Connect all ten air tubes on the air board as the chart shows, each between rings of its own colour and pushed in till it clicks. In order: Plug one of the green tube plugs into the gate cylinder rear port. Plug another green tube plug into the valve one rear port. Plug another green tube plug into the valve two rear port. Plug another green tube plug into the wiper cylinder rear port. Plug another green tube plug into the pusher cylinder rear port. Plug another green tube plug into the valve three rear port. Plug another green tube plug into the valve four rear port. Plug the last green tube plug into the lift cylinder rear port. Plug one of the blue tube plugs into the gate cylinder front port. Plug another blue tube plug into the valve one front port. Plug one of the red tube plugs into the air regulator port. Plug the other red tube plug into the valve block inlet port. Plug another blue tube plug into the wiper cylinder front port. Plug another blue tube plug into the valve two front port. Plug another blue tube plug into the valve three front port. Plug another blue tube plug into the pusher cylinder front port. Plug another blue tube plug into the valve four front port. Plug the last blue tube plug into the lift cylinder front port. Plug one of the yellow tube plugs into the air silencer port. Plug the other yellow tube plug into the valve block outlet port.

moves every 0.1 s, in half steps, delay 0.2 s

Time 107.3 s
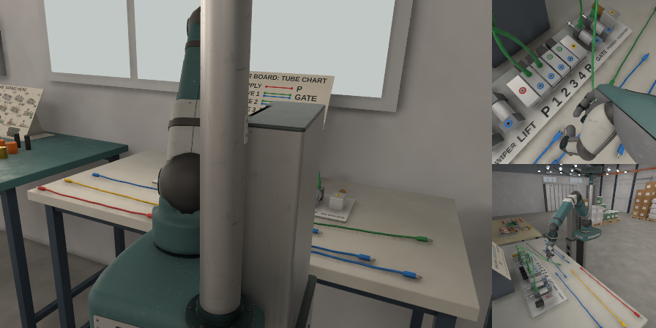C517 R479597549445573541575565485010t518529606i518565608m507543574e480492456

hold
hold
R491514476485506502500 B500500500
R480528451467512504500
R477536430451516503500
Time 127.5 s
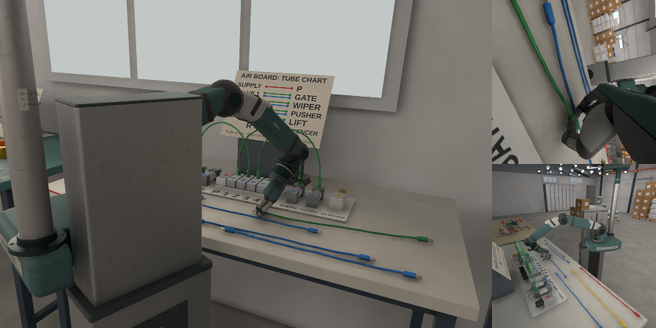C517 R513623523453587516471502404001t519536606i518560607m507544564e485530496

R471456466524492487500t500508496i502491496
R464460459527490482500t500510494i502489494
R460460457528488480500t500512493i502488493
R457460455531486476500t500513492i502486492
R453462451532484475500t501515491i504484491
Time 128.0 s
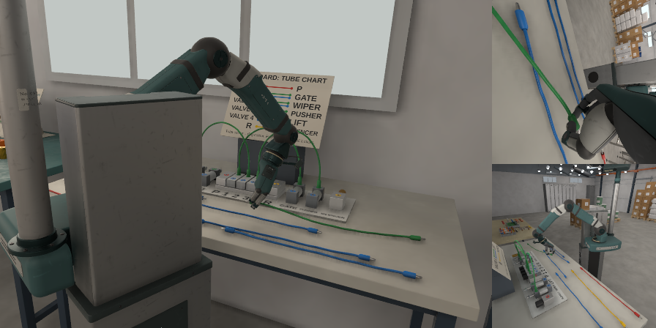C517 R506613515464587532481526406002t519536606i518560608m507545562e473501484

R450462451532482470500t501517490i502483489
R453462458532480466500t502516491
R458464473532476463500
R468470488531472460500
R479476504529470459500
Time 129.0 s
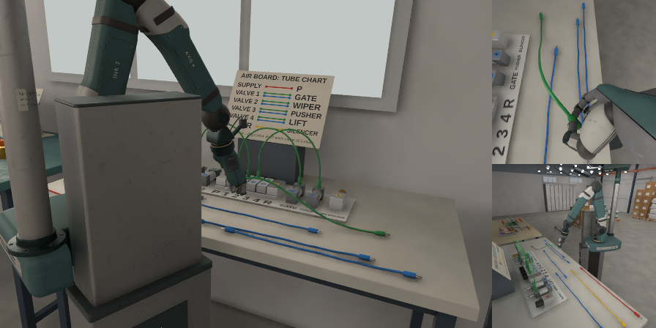C517 R493597511493571570557561444000t518537605i520559608m507545562e435474455

R524500584522466452500
R530502593522468452500
R535504601523470451500
R537506606524472449500
R541510611523474451500t504515491i502483489
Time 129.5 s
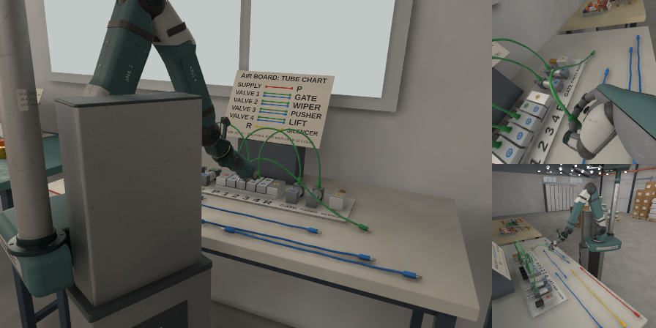C517 R501596534497558582591535478000t518537605i520559608m507545562e446479468

R544514613521478454500
R547522608517484464500
R553530595512492477500
R554534581506496490500
R553534571502498497500
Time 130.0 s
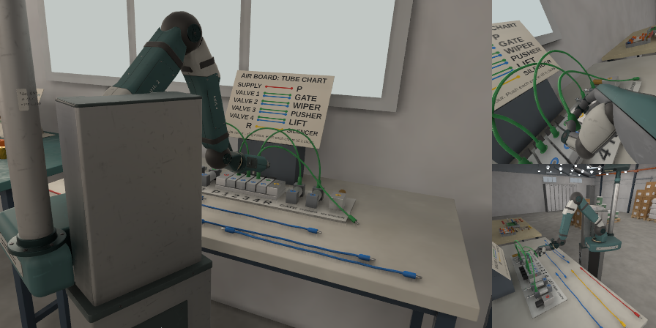C517 R513599563501545589600500498001t521536606i518558608m507545562e462497490

R546530556
R536522538
R524514522
hold
R504502500t499515492i503486491
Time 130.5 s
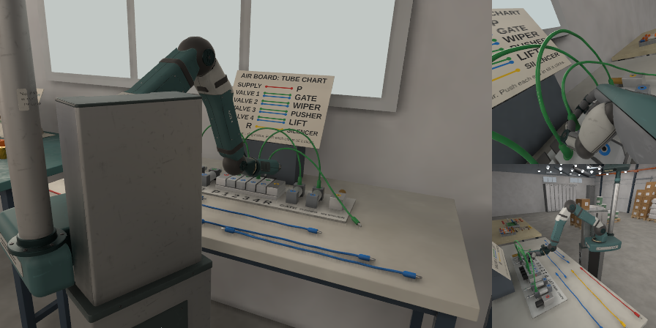C517 R523606577501544590600499500001t521536606i518558607m507545562e467507497

Rt499510495i502489494
Rt498506497i501493496m500500499
Rt499506497
hold
Rm500500501
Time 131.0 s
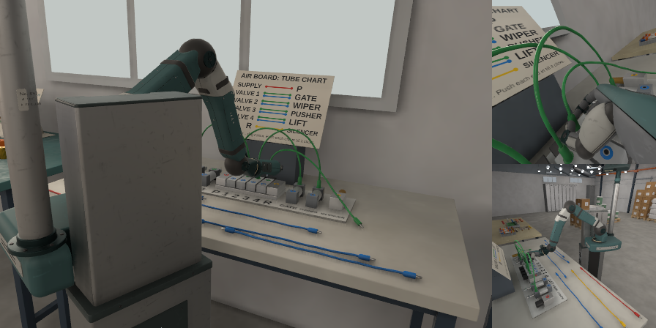C517 R523606577501544590600499499001t520535606i518558608m507545562e467508497

hold
hold
R502504501500500496500
R503510502501498491500
R505514503500498488500
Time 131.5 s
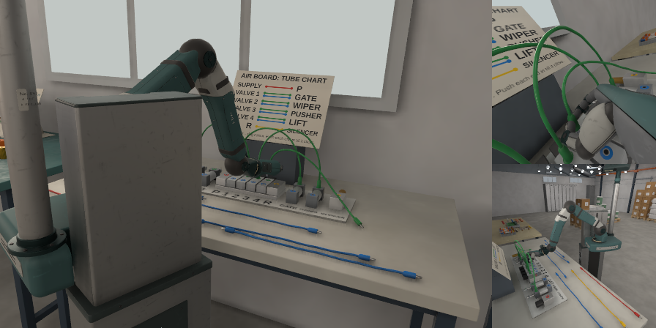C517 R524606577501544590600498500002t520535606i518558608m507545563e468508498

R505514503498498487500
R503510502499498490500
hold
hold
hold
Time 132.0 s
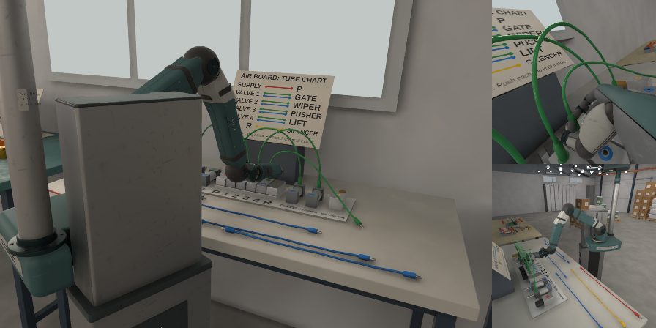C517 R525609577503544590599489502002t520535606i518558608m507545563e470512500

hold
hold
hold
R499502497
R498504496
R498506496
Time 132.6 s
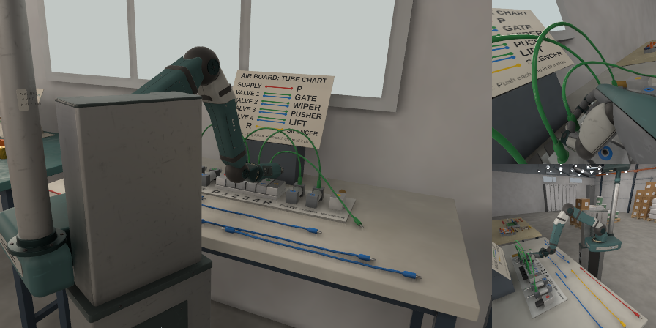C517 R525609577503544590599489501002t520535606i518558608m507545563e470512500

R498508496
R499508497
R499506497
R499504497t499509496i502491495
R499504497t499511494i502489493
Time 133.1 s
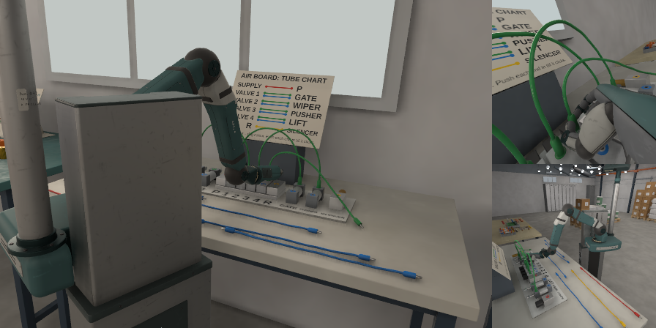C517 R524611576504544590599489501002t520535606i518559608m507545563e470513500

R498504499502500501500t499513493i502488492
Rt499515492i503486491
Rt500516491i504485491
Rt500517490i504484490
hold
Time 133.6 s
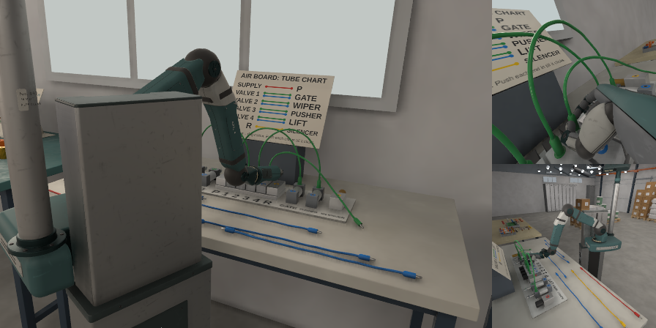C517 R524611576504543590599489501001t520535606i518559607m507545563e470514500

R498510499
R498516499497500501500
R498520499
R498522499
R498526499
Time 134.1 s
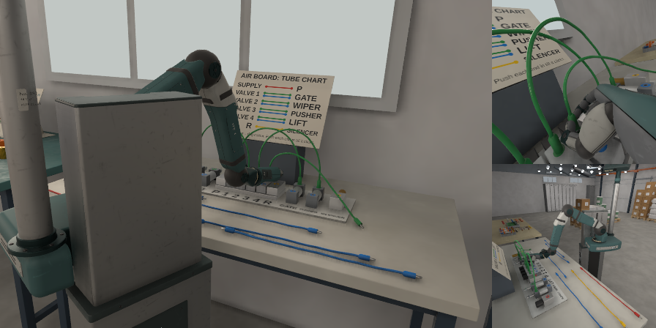C517 R524612576504544590599489501001t521536606i518559607m507545563e471515501

R498528499
R498522499
R498518499
R498510499
R497502501
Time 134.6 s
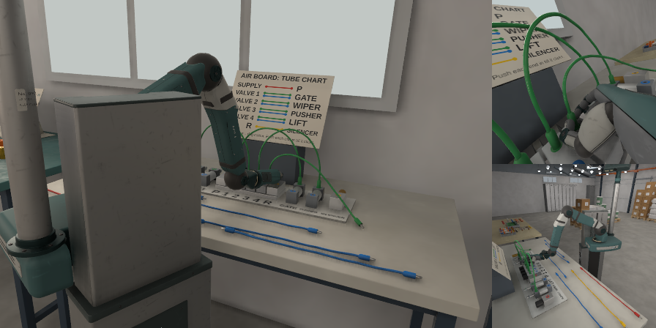C517 R524614576504544590599489501001t523536606i518559607m507545563e471516501

R497496501
R497492501
R498492499500500500500t497514491i503486491
Rt498512493i503487492
Rt499514492i503486491
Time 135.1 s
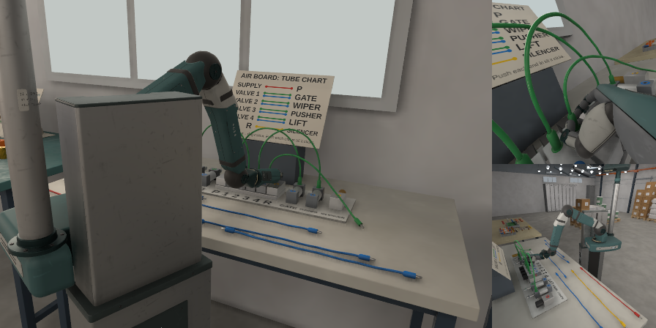C517 R524613576503545589599490501001t521536606i518559608m507545563e471515501

Rt499516491i503484490
Rt500516490i504484489
hold
hold
hold
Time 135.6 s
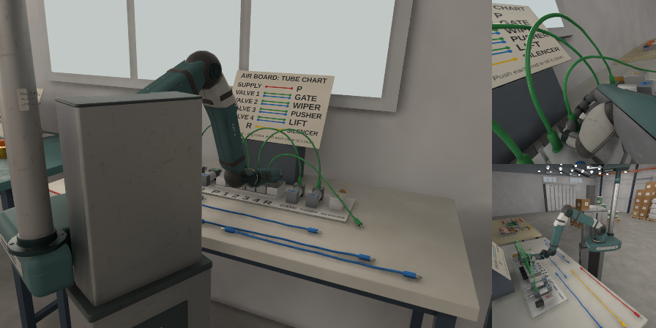C517 R524613576503544590599490501001t520536606i518559608m507545563e471515501

hold
hold
hold
R498498499t500511494i502489494
R498500499t500503499i501497499
